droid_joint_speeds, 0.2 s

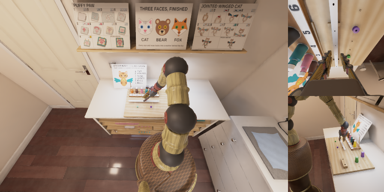R joints 32 23 40 87 50 43 47, 569 -167 954, 26 46 -85, -86 51 1, 32. Torso joints 328. Base. Camera 42 150 1812, 52 -30 -80, -50 -87 0

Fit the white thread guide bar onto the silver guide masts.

[0.01, 0.02, 0.02, -0.01, 0.03, -0.01, -0.02, 0.76, 0.000, 0.000, 0.000, 0.00]
